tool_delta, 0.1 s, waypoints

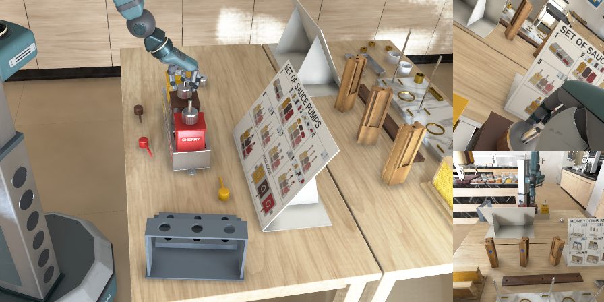R -74 745 1180, 0 100 8, 100 0 -7, 25, tips 15 20 125, 15 73 125, 7 45 63. Base. Camera 1723, 4 64 77, 100 -7 0

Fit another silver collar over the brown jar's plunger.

R500500500500500500507t497495500i502505500m500500503 B500500500
